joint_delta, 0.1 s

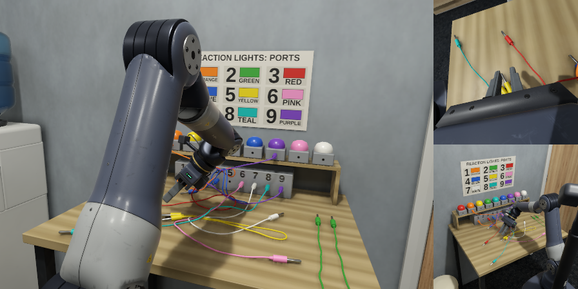R joints 5 32 84 42 78 -114, 499 109 879, -7 66 -74, 100 9 -1, 20. Torso joints 340. Base. Camera -175 -219 1175, 94 28 -20, 29 -96 3

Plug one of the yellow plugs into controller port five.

R498523485485543432500 B500500500
